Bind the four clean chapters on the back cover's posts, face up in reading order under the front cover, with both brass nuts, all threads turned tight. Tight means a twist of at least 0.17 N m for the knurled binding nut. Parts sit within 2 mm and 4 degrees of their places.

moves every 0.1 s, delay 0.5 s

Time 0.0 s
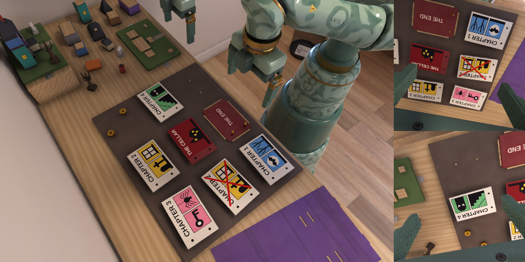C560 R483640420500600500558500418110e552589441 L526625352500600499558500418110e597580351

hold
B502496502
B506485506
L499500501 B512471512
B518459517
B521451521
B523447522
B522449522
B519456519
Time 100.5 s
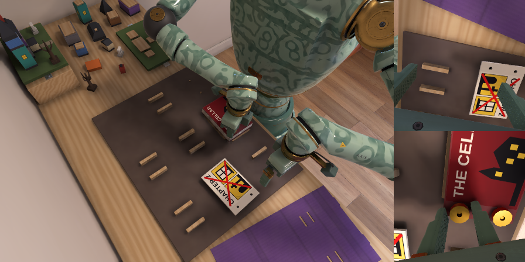C560 R526694364500600500544500590032e471625410 L553675321500600500418500442110e622632308

R501499500500444500500
R500500500500444501500e502510503
R500500500500444500500
R500499500500444500500
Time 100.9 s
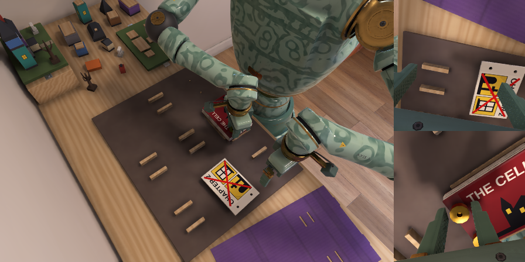C560 R526694364500600500462500593032e471629411 L553675321500600500418500442110e622632308

R500499501500444500500
R501499501500444500500
R500500501500444500500
R500500500500444500500e503510504
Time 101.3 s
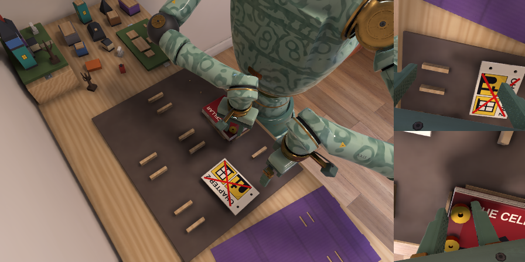C560 R526694364500600500406500534032e472632412 L553675321500600500418500442110e622632308

R500499500500444500500
R501499500500447500500
R500500500500467500500
R500500501500488500500
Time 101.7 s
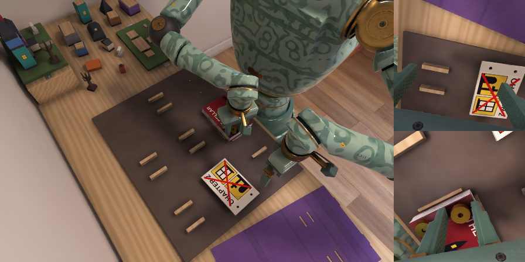C560 R526694364500600500412500453032e473635413 L553675321500600500418500442110e622632308

R500500501
R501500501500500500483
hold
hold
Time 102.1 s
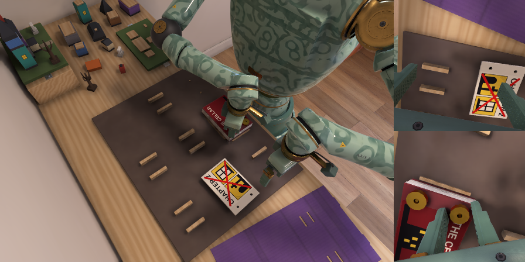C560 R526694364500600500470500405032e474638414 L553675321500600500418500442110e622632308

hold
hold
hold
R500500500500524500500
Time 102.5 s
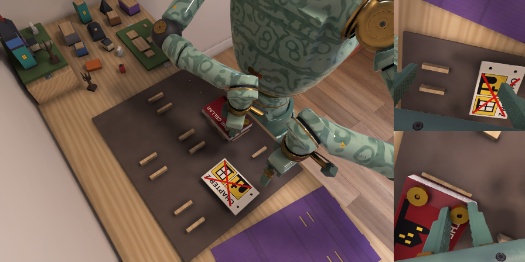C560 R526694364500600500475500403023e474639415 L553675321500600500418500442110e622632308

R500500500500547500500
R500500500500556500500
R500500501499556500500e498496498
R501500501499556500500
R501500501500556500500
R501500501500556500500
R501500501500556500500
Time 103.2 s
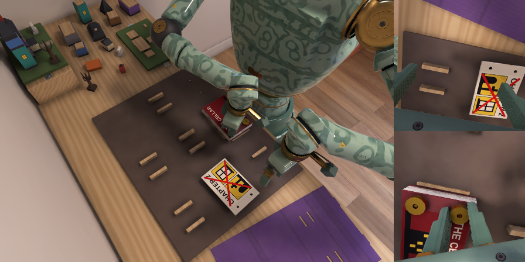C560 R526694364500600500444500417023e473637414 L553675321500600500418500442110e622632308

R501500501500556500500
R501499501500556499500
R501499501500557499500e499495499
R501500500500556500500
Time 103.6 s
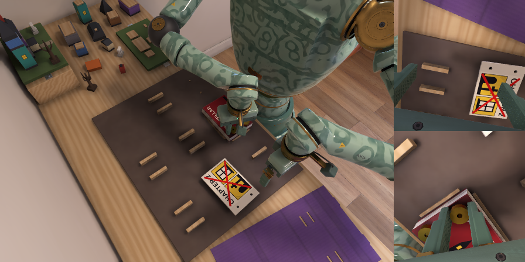C560 R526694364500600500401500486023e472634413 L553675321500600500418500442110e622632308

R501500500499556500500
R501499500499556500500
R501499500500556500500
R501499500500556500500
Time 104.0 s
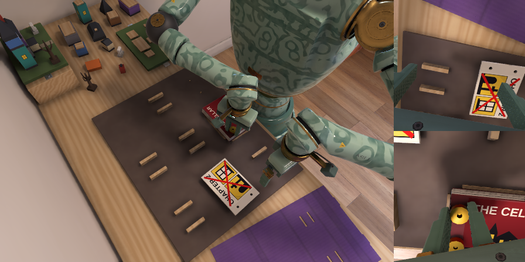C560 R526694364500600500423500564023e471631412 L553675321500600500418500442110e622632308

R501499499499556500500
R501499499499556500500
R501499499499557500500e500495498
R500499499500556500500
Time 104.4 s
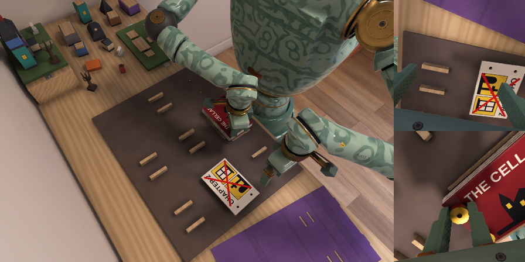C560 R526694364500600500497500600023e471627411 L553675321500600500418500442110e622632308

R500499499499556500500
R500499499499556500500
R499499499499557500500
R499499499499556500500
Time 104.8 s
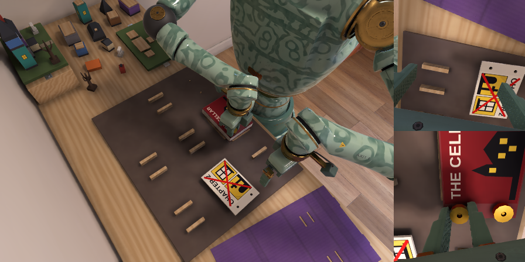C560 R526694364500600500572500570023e471623409 L553675321500600500418500442110e622632308

R499499499499556500500
R499499500500552500510
R499499500500534500509
R500499500499509500500
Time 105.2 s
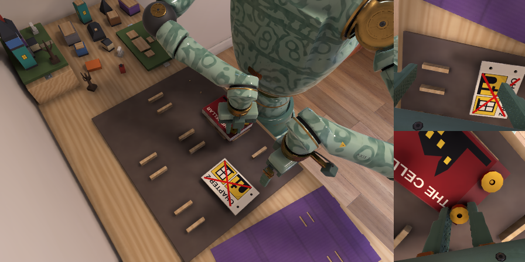C560 R527694365500600500600500493023e471620408 L553675321500600500418500442110e622632308

R501500500499478500500
R501500500500455500500
R500500501501446500500e498513505
R499500501501444500500
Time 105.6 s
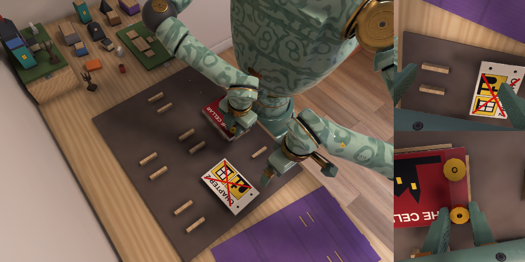C560 R526694364500600500563500423033e472616406 L553675321500600500418500442110e622632308

R500500501500444500500
R501500500500444500500
R501500500500443500500
R500499500500444501500
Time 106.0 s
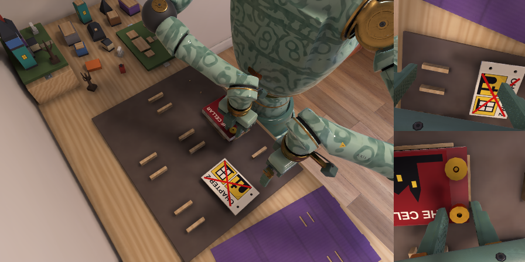C560 R526694364500600500579500439032e472617406 L553675321500600500418500442110e622632308

R500499501500444500500
R500500501500443500500e500511504
R500500500500444500500
R501500500500444500500
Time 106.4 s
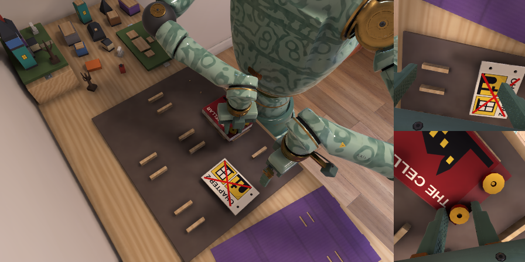C560 R526694364500600500598500517032e471621408 L553675321500600500418500442110e622632308

R500500501500444500500
R500500501500444500500
R500499500500443501500e502510503
R501500500500444500500
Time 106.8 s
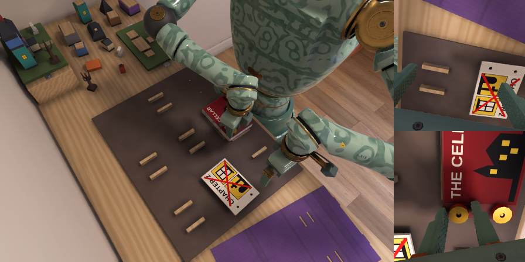C560 R526694364500600500552500585032e471625410 L553675321500600500418500442110e622632308

R501500500500444500500
R500500501500444500500
R500499501500444500500
R500499500500444500500
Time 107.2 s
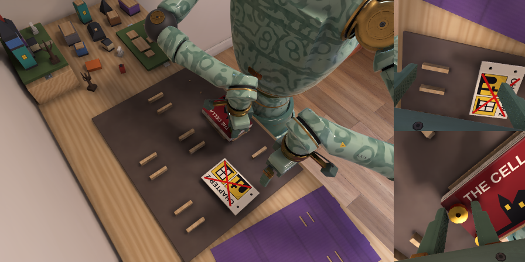C560 R526694364500600500462500593032e471630411 L553675321500600500418500442110e622632308

R501500500500444500500
R501500500500444500500e502510504
R500500500500444500500
R500500501500444500500
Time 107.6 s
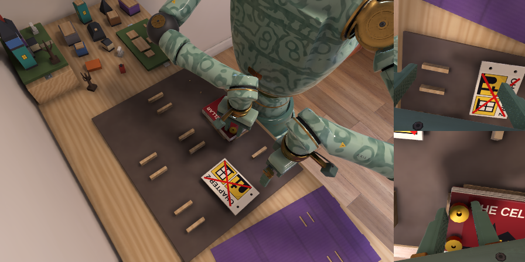C560 R526694364500600500410500543032e472632412 L553675321500600500418500442110e622632308

R500499500500444500500
R500500501500448500500
R500500501500467500500
R500500500500488500500
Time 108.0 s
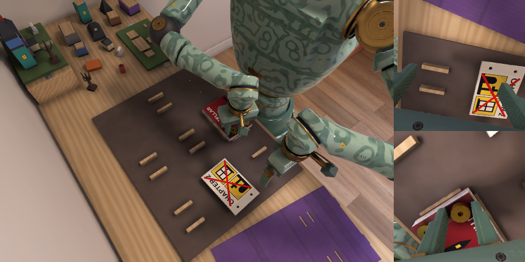C560 R526694364500600500407500462032e473635413 L553675321500600500418500442110e622632308

R501499500500498500500
R501499500500500500483
hold
R500500501
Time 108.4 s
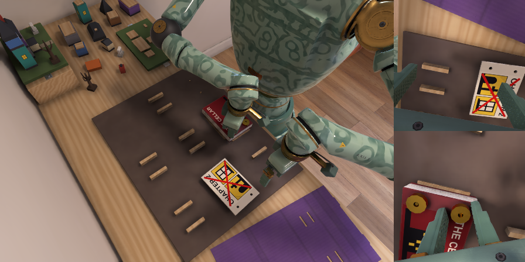C560 R526694364500600500464500407032e473638414 L553675321500600500418500442110e622632308

hold
hold
hold
R500500501500523500500e500500501
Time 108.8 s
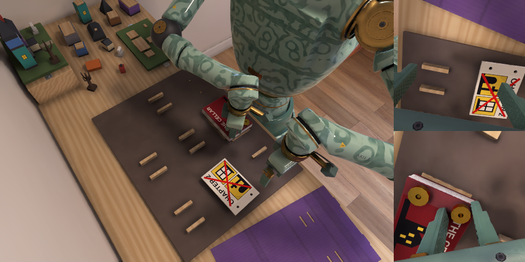C560 R526694364500600500475500403024e474638414 L553675321500600500418500442110e622632308

R500500501500547500500
R500500501500556500500
R500500501500556500500
R500500501500557500500
R500500501499557500500
R500500501499557500500
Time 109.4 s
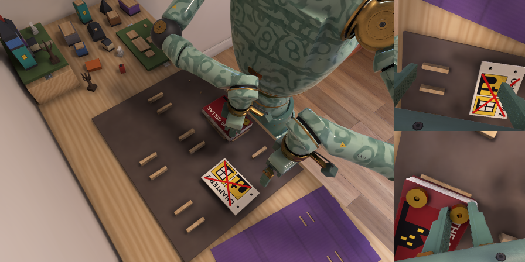C560 R526694364500600500462500407024e474638414 L553675321500600500418500442110e622632308

R500500501500556500500e499496498
R501500501500556500500
R501500501500557500500
R501500501500557500500
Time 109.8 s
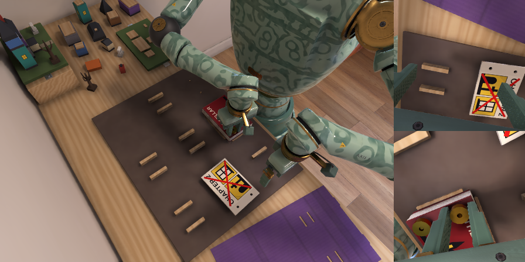C560 R526694364500600500406500465024e473635413 L553675321500600500418500442110e622632308

R501500501500556500500
R501500501500556499500
R501500500499556499500
R501500500499556500500
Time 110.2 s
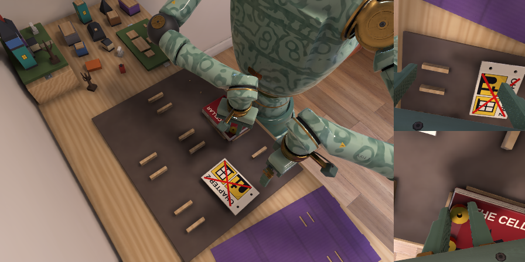C560 R526694364500600500412500547024e472632412 L553675321500600500418500442110e622632308

R501500500500556500500e500495498
R501500500500556500500
R501500499499556500500
R501500499499557500500
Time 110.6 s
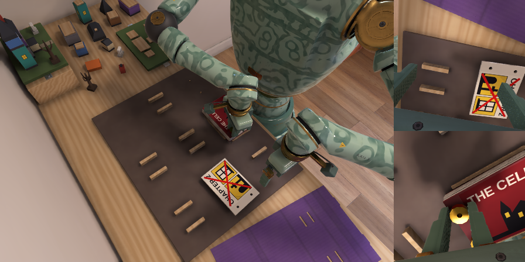C560 R526694364500600500476500597024e471628411 L553675321500600500418500442110e622632308

R501500499499557500500
R500500499499556500500
R500500499499556500500
R500500499499556500500
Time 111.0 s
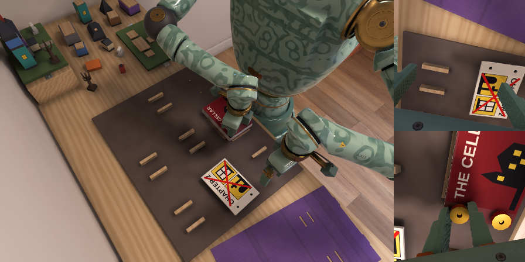C560 R526694364500600500556500583024e471625410 L553675321500600500418500442110e622632308

R499500499499556500500
R499500499499556500500e500494498
R499500499499552500510
R499500499499533500508
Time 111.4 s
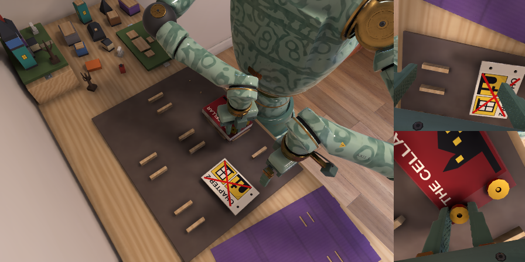C560 R526694365500600500599500514024e471621408 L553675321500600500418500442110e622632308

hold
R500499500500502500500
R500499500500496500500
R500499500500476500500
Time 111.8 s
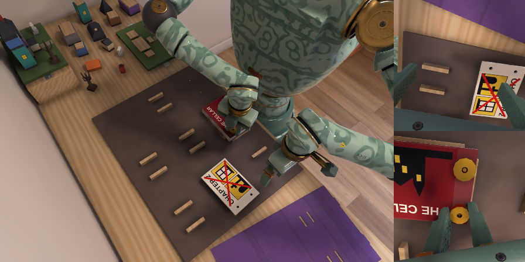C560 R527695365500600500577500436024e471617407 L553675321500600500418500442110e622632308

R500500501500456500500
R500500501500446500500
R501500500500444500500
R501500500500443500500
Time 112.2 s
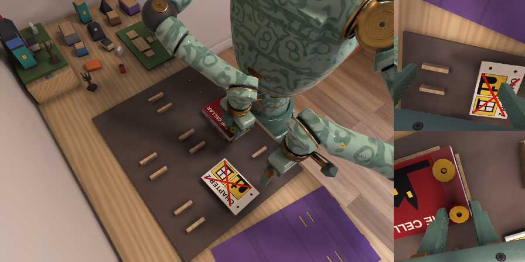C560 R526695364500600500554500416032e472616406 L553675321500600500418500442110e622632308

R500500500500443501500e500511504
R500499501500444501500
R500499501500444501500
R501500500500444500500
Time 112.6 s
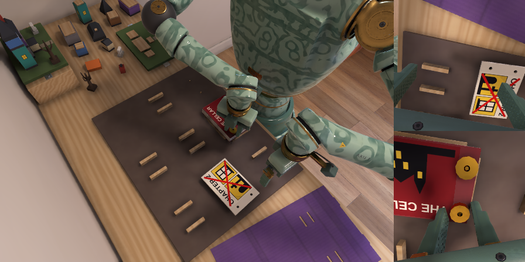C560 R526695364500600500590500456032e471618407 L553675321500600500418500442110e622632308

R500500500500444500500
R500500501500444500500e501511504
R500500501500444501500
R500500500500444501500
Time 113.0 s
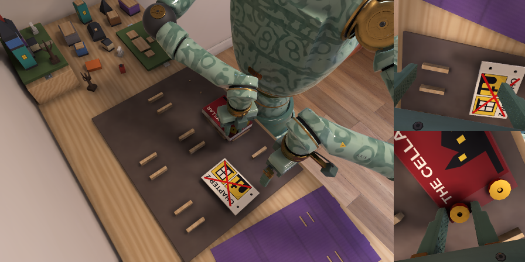C560 R526694364500600500593500538032e471623409 L553675321500600500418500442110e622632308

R501499500500444500500
R501499500500443500500
R500500501500444500500e502511503
R500500500500444501500
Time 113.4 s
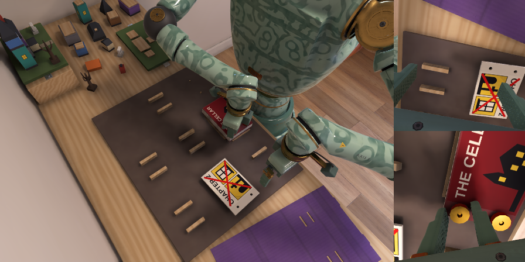C560 R526694364500600500534500594032e471626410 L553675321500600500418500442110e622632308

R500500500500444500500
R500499500500444500500
R500500501500444500500
R501500501500444500500e502510504
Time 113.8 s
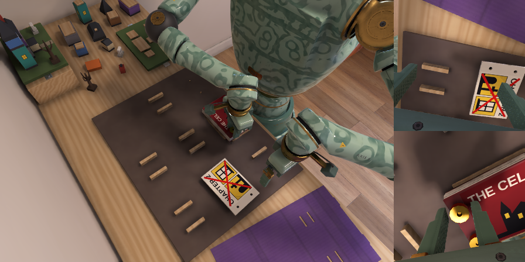C560 R526694364500600500453500588032e471629411 L553675321500600500418500442110e622632308

R500500500500444500500
R500500500500444500500
R500500501500444500500
R500499501500443500500
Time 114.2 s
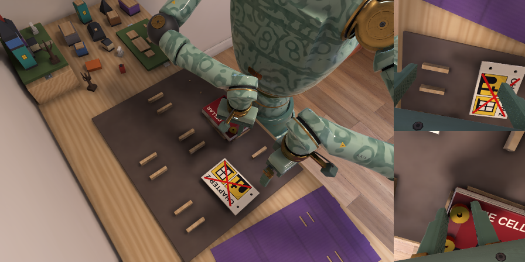C560 R526694364500600500403500524032e472633412 L553675321500600500418500442110e622632308

R501499500500448500500
R501500500500468500500
R500500500500488500500
hold
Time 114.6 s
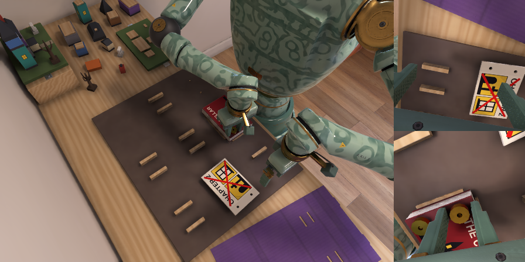C560 R526695364500600500417500444032e473636414 L553675321500600500418500442110e622632308

R500500501500500500483
hold
hold
hold
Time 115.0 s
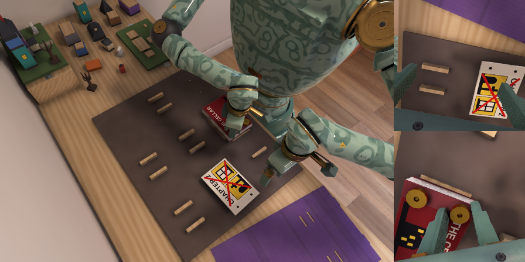C560 R526694364500600500473500404032e474638414 L553675321500600500418500442110e622632308

hold
hold
R500499500500523500500e500500500
R500499500500546500500
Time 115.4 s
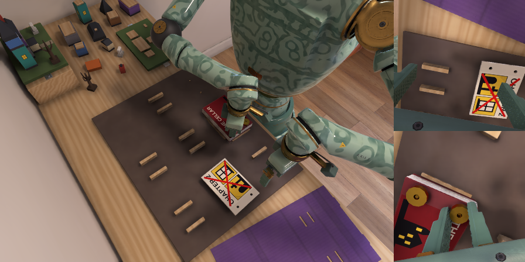C560 R526695364500600500474500403023e473638414 L553675321500600500418500442110e622632308

R500499500500556500490
R500499501500557500500
R500499501500557500500
R500499501500556500500
R500499500500556500500e499495498
R500499500500556500500
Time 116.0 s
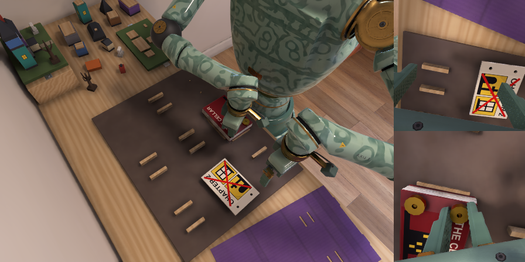C560 R526695364500600500444500417022e473638414 L553675321500600500418500442110e622632308

R500499500500556500500
R500499500500556500500
R501499500500557500500
R501499500500556500500
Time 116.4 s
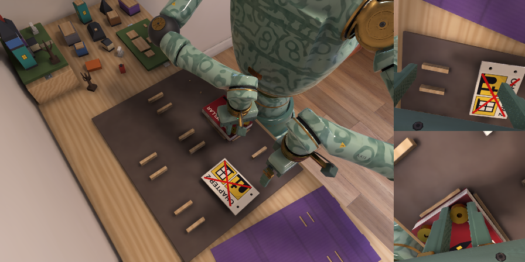C560 R526695364500600500401500486022e472634413 L553675321500600500418500442110e622632308

R501499500500556500500
R500499500500556500500e500495498
R500499500500556500500
R500499500500557500500
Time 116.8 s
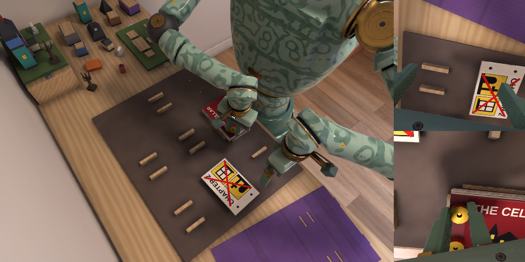C560 R526695364500600500423500564022e472631412 L553675321500600500418500442110e622632308

R500499500500556500500
R500499500500556500500
R500499500500556500500
R500499500500556500500
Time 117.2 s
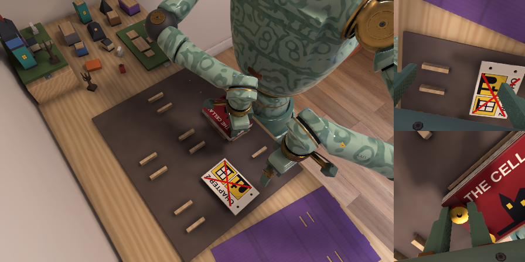C560 R526695364500600500496500600022e471628411 L553675321500600500418500442110e622632308

R500499500500557500500
R500499500500557500500e500493497
R500499500500556500500
R500499500500556500500
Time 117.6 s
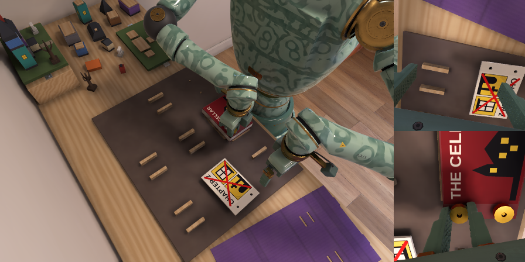C560 R526695364500600500579500562022e471623409 L553675321500600500418500442110e622632308

R500499500500556500500
R500499500500553500510
R500499500500534500500
hold
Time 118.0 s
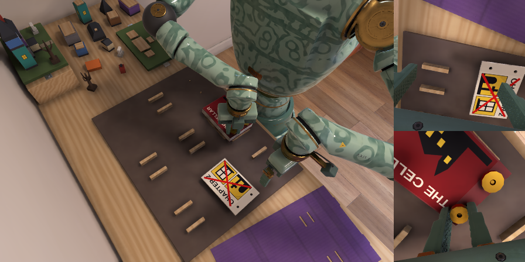C560 R526695364500600500600500493022e471621408 L553675321500600500418500442110e622632308

hold
R500500501500496500500
R500500501500477500500
R500500500500456500500e499511504
